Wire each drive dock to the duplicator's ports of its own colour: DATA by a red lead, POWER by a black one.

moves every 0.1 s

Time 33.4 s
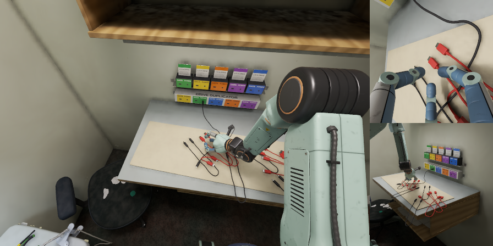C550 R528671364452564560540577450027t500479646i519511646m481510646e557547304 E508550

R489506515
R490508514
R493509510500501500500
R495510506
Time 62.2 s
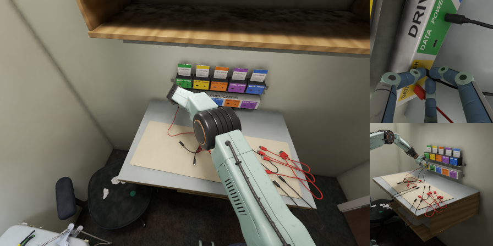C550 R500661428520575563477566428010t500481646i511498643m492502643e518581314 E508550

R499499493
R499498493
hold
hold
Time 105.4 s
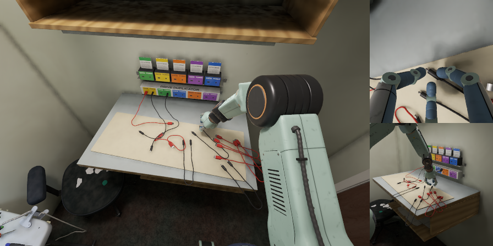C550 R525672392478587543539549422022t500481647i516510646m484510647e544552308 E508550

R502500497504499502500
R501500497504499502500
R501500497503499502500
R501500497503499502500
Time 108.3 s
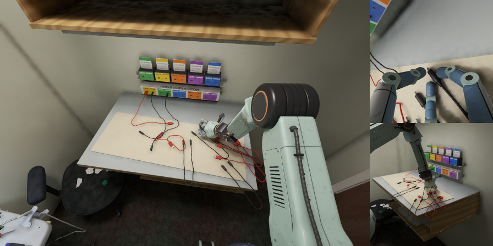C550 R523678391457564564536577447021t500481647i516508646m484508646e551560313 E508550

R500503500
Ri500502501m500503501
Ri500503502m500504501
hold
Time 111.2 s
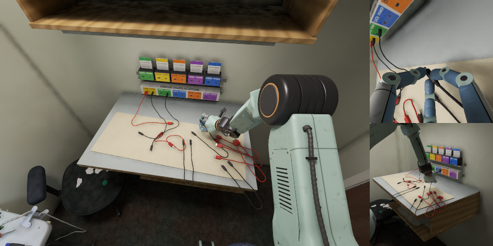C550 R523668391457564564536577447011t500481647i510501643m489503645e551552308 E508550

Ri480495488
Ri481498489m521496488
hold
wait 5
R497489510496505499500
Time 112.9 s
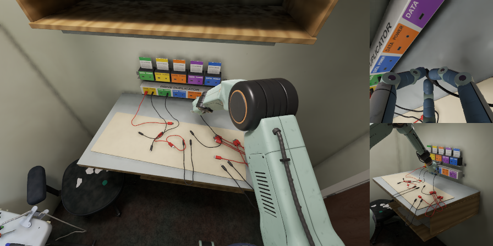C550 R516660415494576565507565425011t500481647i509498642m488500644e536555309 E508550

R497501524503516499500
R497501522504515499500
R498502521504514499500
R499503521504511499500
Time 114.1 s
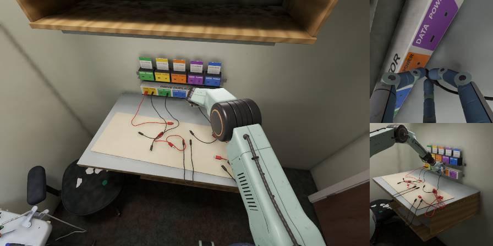C550 R517662433513572569488570429011t500481647i509498642m489501644e529575316 E508550

R501498508493502501500
R500500507494502501500
R500500505
R500500504
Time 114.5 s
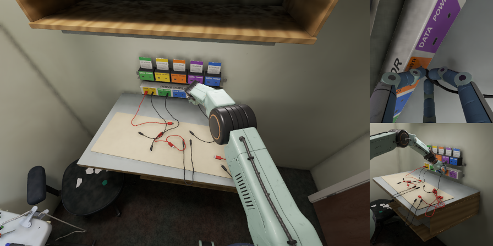C550 R518662436513576563486565425011t500481647i509498642m489501644e529582318 E508550

R500500504
R500501503
R501500503
R501500503
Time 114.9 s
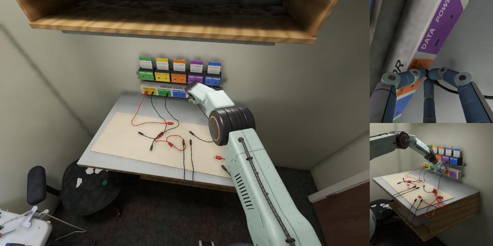C550 R518662437513576563486565425011t500481647i509498642m489501644e529584318 E508550

R500500503
R500500504
R500500505
R501500505
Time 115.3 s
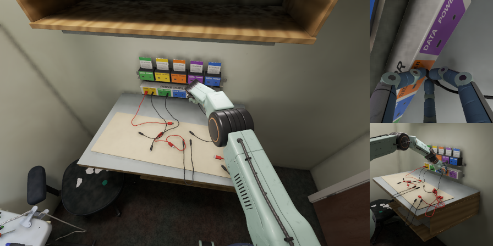C550 R518662438513576563486565425011t500481646i510499642m489502644e529586319 E508550

R501500505
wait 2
Rt500497501
Rt500497502
R501501504t500496502
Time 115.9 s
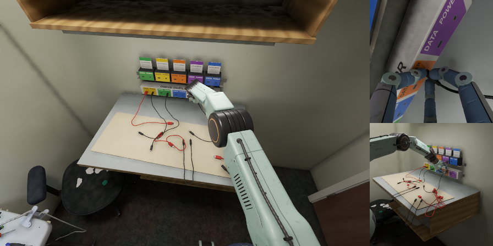C550 R518661438514576563486565425010t500482646i510499642m490503644e529587319 E508550

R501502504504500499500t500495502
R501502504506500499500
R501500506499500500500
R502498507491500502500
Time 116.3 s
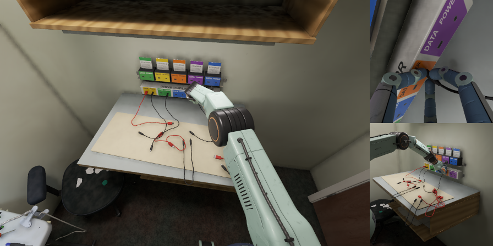C550 R518661439514575565486567427009t500483646i510499642m490503644e529586319 E508550

R501500506498500501500t500497501
R501503505508500499500t500494502
R501502506503500500500t500490504
R501500508493500501500t500487504
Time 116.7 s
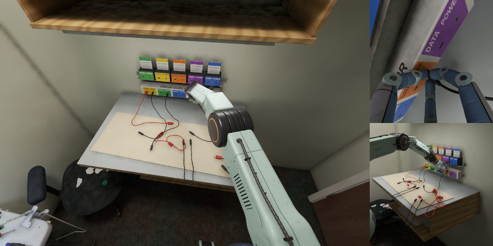C550 R518661440514575565486566427008t500485645i510500643m490504644e529587319 E508550

R502500508496500501500t500484505
R501502507503499500500t500479507
R500502506503499500500
R500501506
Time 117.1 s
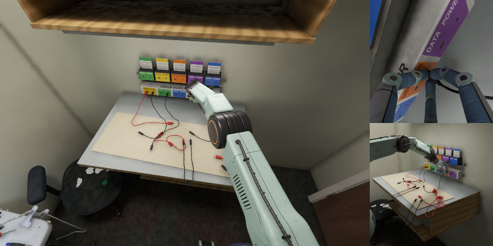C550 R518661440514576564486565425008t500486644i510500643m490504644e529589320 E508550

R500501507499499500500
Rt500494503
Rt500491504
Rt500487505
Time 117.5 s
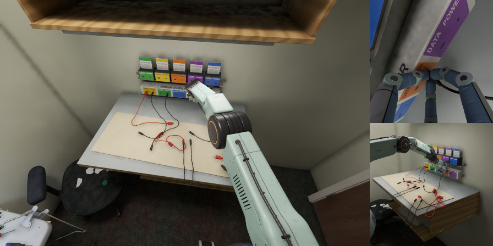C550 R518661440513577563486564425007t500487644i510501643m490505644e529590320 E508550

Rt500482506
Rt500487505i487496493m513495493
R500501505t500497501i497499499m503499499
R500500505t500499500i501501500m499501500
R500500504500500500500t500496500i503503500m497502500
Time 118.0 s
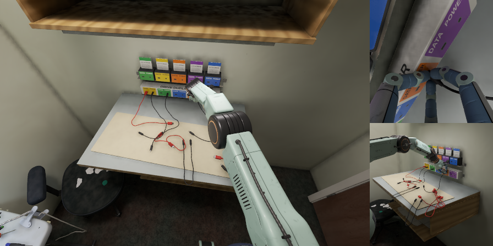C550 R518661440513576563486565425007t500490642i511501643m488506645e529590319 E508550

Rt500493501i503503500m497501499
R500500502t500492502
Rt500491503m498501500
R500500501t500490504i501501500
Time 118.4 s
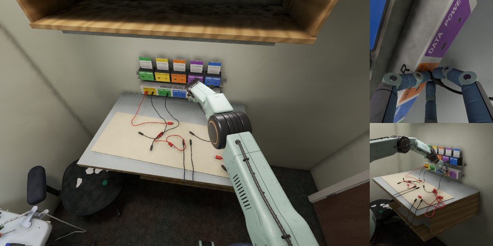C550 R518661440513576563486565425011t500489641i514503643m486507644e529590319 E508550

R500500500502500500500t500488504
R500500499508500499500t500488504
R500501497513500498500t500488504
R499502495514499497500t500488505
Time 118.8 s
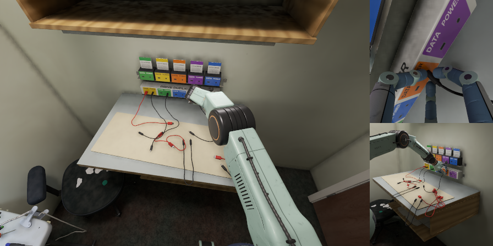C550 R518661439515567573487574434017t500482643i515503643m485507644e529583318 E508550

R498503495513498498500
R498504495513499498500t500492503
R499504494515499498500t500495502
R498504494516499498500t500498501
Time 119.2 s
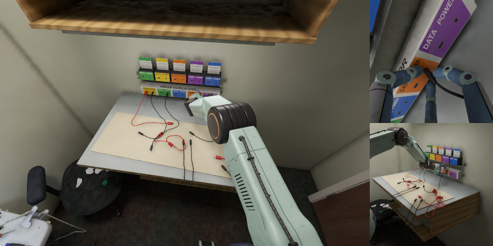C550 R518662437516550585491587451022t500474647i515503643m485507644e528579317 E508550

R497504494518498497500t500505499i501502501m498502501
R497504494519498497500t500505499i503505502m497503501
R497504494520498497500i503506503m497503502
R497505494520499497500t500501500i503505502m497502501
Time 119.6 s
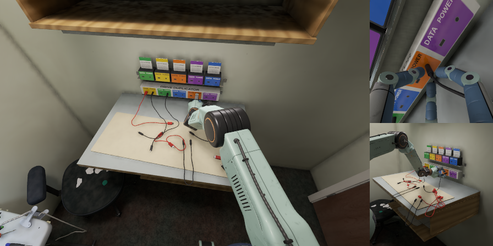C550 R517663434516524596497597477024t500479646i517508645m483510646e526584317 E508550

R498504495515499498500t500500501i502503502m498501501
R500501498507500499500t500499501
hold
Ri501501500
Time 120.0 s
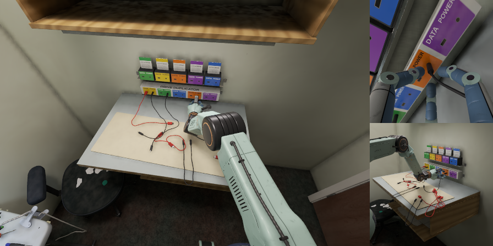C550 R517664434516514598498599486027t500478647i519510647m481510646e525590318 E508550

hold
Rt500503500i498499500m502499500
R501500501t500506500i496498500m504498500
R503499501500501501500i496498500
Rt500506500i495498500m504498500
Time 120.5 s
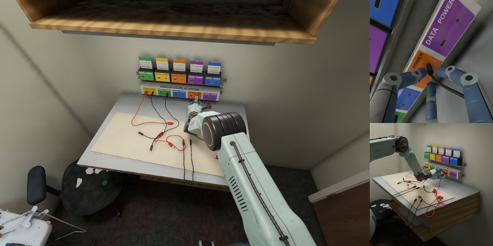C550 R517664434517514598498599486020t500483647i516509647m484509646e525590318 E508550

R501499500t500505500i495498500m504498500
Rt500505500i495498500m504498500
R500499500t500504500i495497500m504498500
Rm504497500
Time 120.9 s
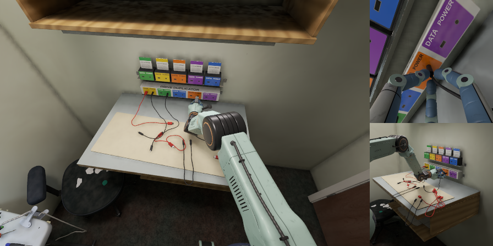C550 R518663434517514598497599486009t500489647i511507647m489507647e525589318 E508550

R499499501t500505497i495497497m505497497
R499499502t500509496i491494495m509495495
R500499503t500509496i490494494m509495495
R501500504t500509496i490493494
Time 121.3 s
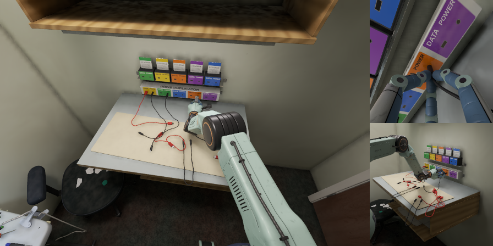C550 R517663434517514598497599486002t500492646i508506646m493504645e525590318 E508550

R501500505t500509495i489492493m509495495
R501500507t500509495i488492493
R502500508t500510495m510494494
R502500508i488491493
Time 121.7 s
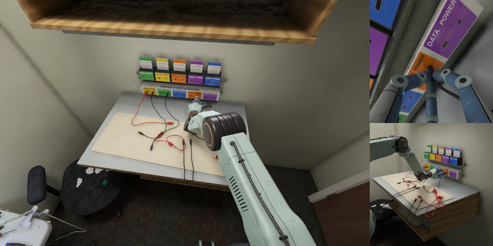C550 R517663435517514598497599486001t500492646i508506646m493504644e525590319 E508550

R502500510i487491492
R502500510
Rt500510495m510493494
hold
Ri486490491m511493493
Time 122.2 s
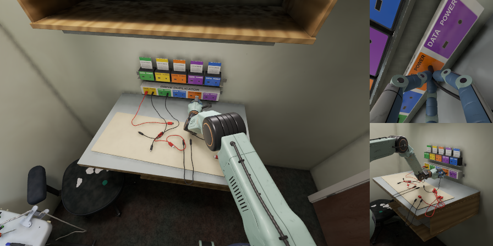C550 R517663436517514598497599486001t500493645i508507645m494505644e525590319 E508550

Rt500511494m512492493
R502500508i485489491
R502500505t500512494i484488490m513491492
R501501503t500512493m514491491
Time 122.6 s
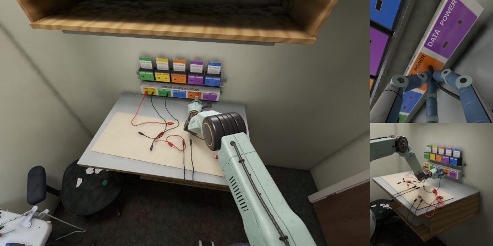C550 R517663435517514598497599486001t500493645i508507645m494505644e525590318 E508550

R501500501
R501500500t500512494m513492492
R501500499i485489490
Rt500511494i486490491m512492493
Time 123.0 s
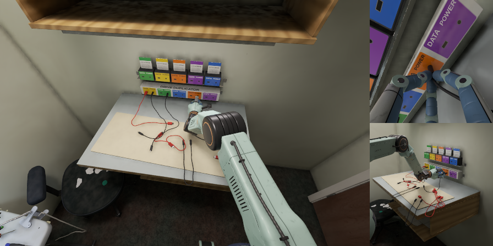C550 R517663434517514598497599486001t500493646i508507646m493504645e525589318 E508550

Rt500508496i489492494m508495495
Rt500506497i492494496m505496497
R500500500t500505497i493494496m504497497
Rt500505497m504497497
Rt500503498i496496497m502499498
Rt500495500i502500499m496502501
Rt500489500i509503500m490506501
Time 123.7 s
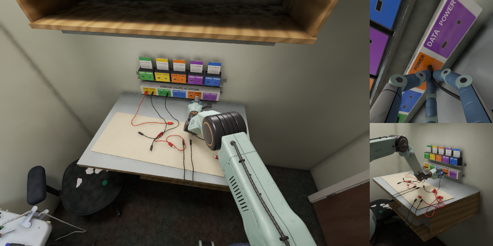C550 R517663434517514598497599486006t500489646i510507646m491505645e525589318 E508550

Rt500488501i510504501m490506502
Ri508504501
hold
Rt500499500i501501500
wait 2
R500500499
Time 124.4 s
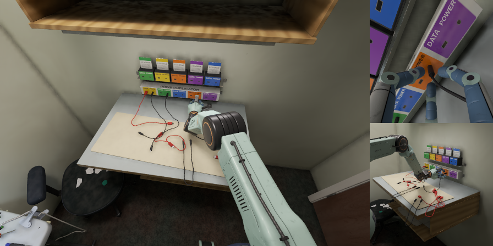C550 R517663434517514598497599486026t500479647i518511647m482510647e525589318 E508550

hold
R500499499
R499499495
R498500489
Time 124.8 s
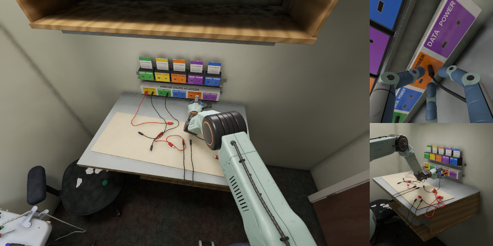C550 R517662433517514598497599486027t500479647i518511647m482510647e525588318 E508550

R497501482
R496500475
R494495467495500501500
R492489460487500502500
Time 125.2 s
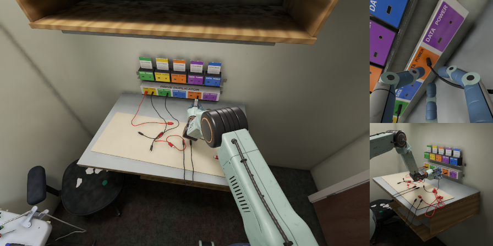C550 R515662422517517597497599483027t500479647i519511647m482510647e523580315 E508550

R492482457482500502500
R493480460482501503500
R496485473487501502500
R498493488493500501500
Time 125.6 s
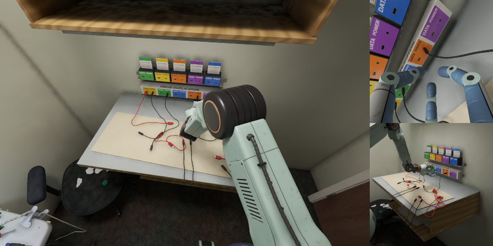C550 R513655407516539591493592462027t500479647i519511647m482510647e522558307 E508550

hold
hold
hold
hold
hold
